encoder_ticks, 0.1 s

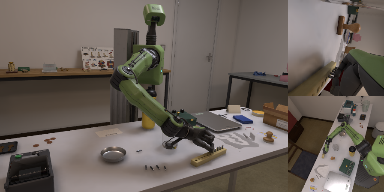R joints -33 81 85 37 -9, 469 -474 780, 88 -9 -47, 10 100 -2, 0, tips 19 37 106, 19 54 108, 7 44 67, -10 42 59. Torso joints 566. Base. Camera 403 -1352 1196, -27 93 -24, 96 28 4
1673,2968,3012,2472,1945,0,19,37,106,19,54,108,7,44,67,-10,42,59,566,0,0,2048

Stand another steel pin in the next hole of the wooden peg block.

1674,2962,3018,2458,1940,0,19,39,105,19,51,106,7,44,68,-10,42,59,566,0,0,2048
